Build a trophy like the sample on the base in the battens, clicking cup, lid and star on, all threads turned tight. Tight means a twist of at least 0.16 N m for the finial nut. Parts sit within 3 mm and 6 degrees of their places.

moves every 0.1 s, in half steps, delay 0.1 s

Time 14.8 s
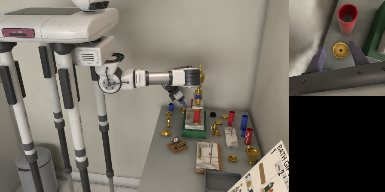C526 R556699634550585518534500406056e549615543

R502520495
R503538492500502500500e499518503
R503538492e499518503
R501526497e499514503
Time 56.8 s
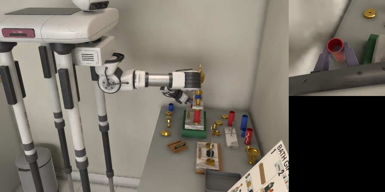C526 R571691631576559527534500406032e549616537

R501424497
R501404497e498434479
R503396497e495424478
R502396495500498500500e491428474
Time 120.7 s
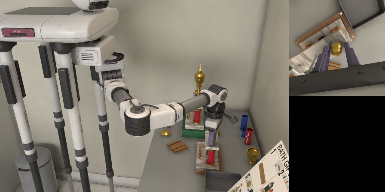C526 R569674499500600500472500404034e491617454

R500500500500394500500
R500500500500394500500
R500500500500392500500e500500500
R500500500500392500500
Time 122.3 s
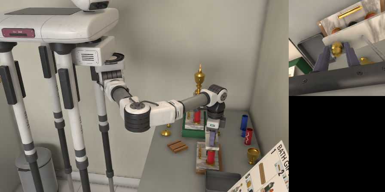C526 R569674499500600500516500599034e490614454

R500500500498438501500
R500500500498478501500
hold
R500500500500500500479
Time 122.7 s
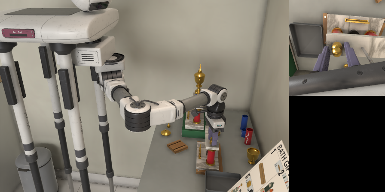C526 R569673499500600500488500599034e491613454

hold
hold
hold
hold
hold
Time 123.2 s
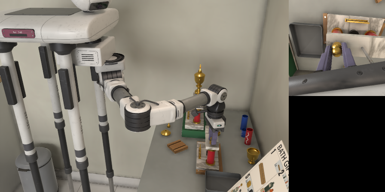C526 R569673499500600500488500599023e491613454

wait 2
R500500500500546500500
R500500500500592500500e497510499
R500500500502606499500
R499500498502608499500
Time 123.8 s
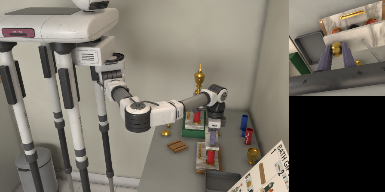C526 R569674499500600500540500591023e491614454

R499500498500608500500
R499500498500608500500
R499500498500608500500
R499500498500608500500
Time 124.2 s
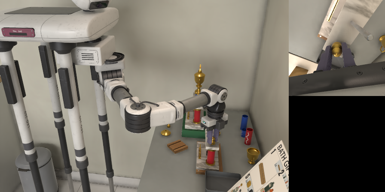C526 R569674500499600500594500533023e491614454

R499500498499608498500e495508498
R499500498499608498500
R499500498500608500500
R499500498500608500500
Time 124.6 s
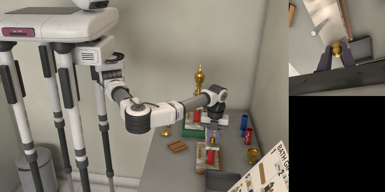C526 R569674500500600500589500454023e491615454

R499500498499608498500
R497500499500608500500e497506499
R497500499500608500500
R497500499500608500500
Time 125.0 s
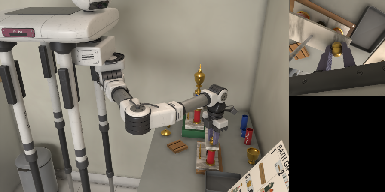C526 R570674499500600500527500404023e491616454

R497500499500608500500e497506499
R497500499498608501500
R497500499498606501500
R497500499500606500500e501510502
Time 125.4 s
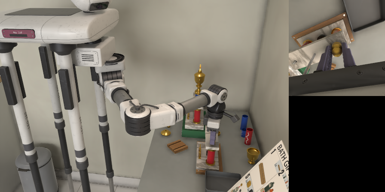C526 R570674499500600500449500414023e491617454

R497500499500608500500
R497500499500608500500
R498500501500608500500
R498500501500608500500
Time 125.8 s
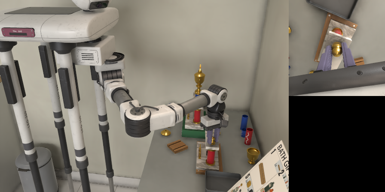C526 R569674499500600500402500479023e491619454

R498500501500608500500
R498500501500600500511
R498500501500562500500
R500500500500522500500
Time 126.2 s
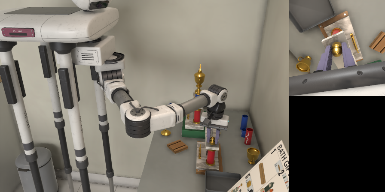C526 R569674499500600500409500542023e491619454

hold
hold
hold
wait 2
R500500500500454500500e497504499
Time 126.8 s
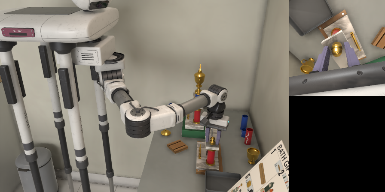C526 R569674499500600500411500546034e491619454

R500500500500410500500
R500500500500394500500
R500500500500392500500
R500500500500392500500
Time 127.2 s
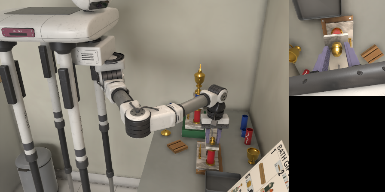C526 R569674499500600500401500484034e491618454

R500500500501392502500e503498501
R500500500501392502500
R500500500500392500500
R500500500500394500500
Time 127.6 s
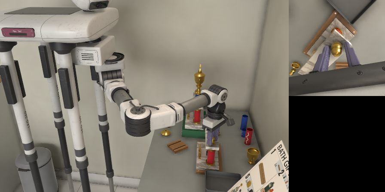C526 R569674499499600500445500417034e491617454

R500500500500394500500
R500500500500392500500e500500500
R500498500500392500500
R500498500500392500500
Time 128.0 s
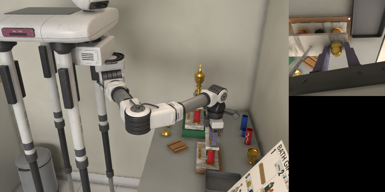C526 R569674499500600500522500403034e491616454

R500500500500392500500
R500502500501392502500
R500500500501392502500e500502500
R500500500500392500500
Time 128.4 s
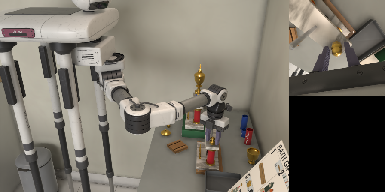C526 R569674499500600500587500450034e491615454

R500500500500394500500
R500500500500394500500
R500500500500392500500
R498500501501392502500e500502500
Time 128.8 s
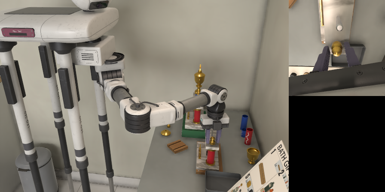C526 R569674499500600500596500528034e491614454

R500500500501392502500
R500500500500392500500
R500500500500392500500
R500500500500392500500
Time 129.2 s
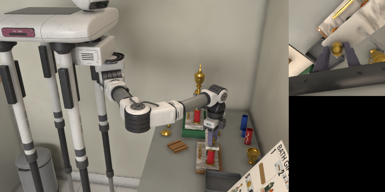C526 R569674499500600500545500589034e491614454

R500500500500400500500
R500500500500438500500
hold
hold
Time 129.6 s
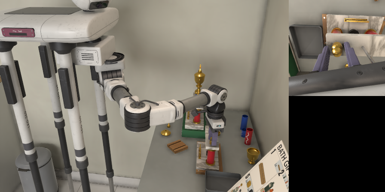C526 R569674499500600500489500599034e491613454

R500500500500500500479
hold
hold
hold
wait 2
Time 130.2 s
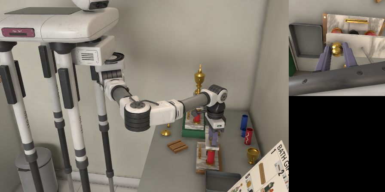C526 R569674499500600500488500599023e491613454

hold
hold
R500500500500546500500e500506500
R500500500500590500500
R500500500500606500500
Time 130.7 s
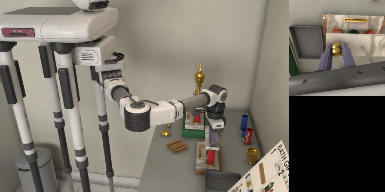C526 R569674499500600500512500599022e491614454

R499500498500608500500e497504499
R501500497500608500500
R499500498498608501500
R499500498498608501500e500506500
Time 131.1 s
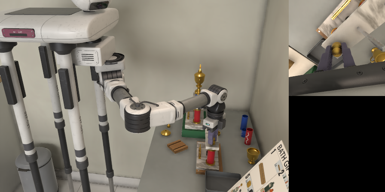C526 R569674500500600500580500560022e491614454

R499500498500608500500
R499500498500608500500
R499500498500608500500
R499500498500608500500
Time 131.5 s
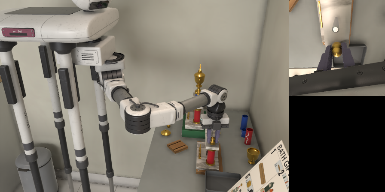C526 R569674500500600500598500483022e491615454

R498500496500608500500
R498500496500608500500e497508499
R497500497498608501500
R497500499498608501500
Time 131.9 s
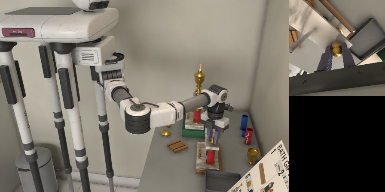C526 R570674500500600500555500416022e491616454

R497500499500608500500
R497500499500608500500e501508502
R497500499500608500500
R497500499500608500500
